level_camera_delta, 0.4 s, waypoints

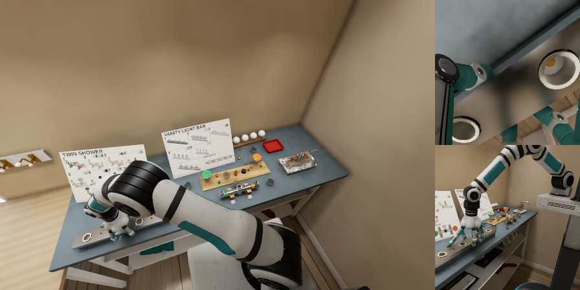R -436 861 274, 4 100 1, 30 0 -95, 57, tips 0 -37 146, 110 -38 131, 20 30 146, -19 30 145, -110 -38 131. Base. Camera 910, 0 72 69, 100 0 0

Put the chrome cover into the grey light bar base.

R499507500500499500485t500525489i500501500m492480492r506480492l494502495
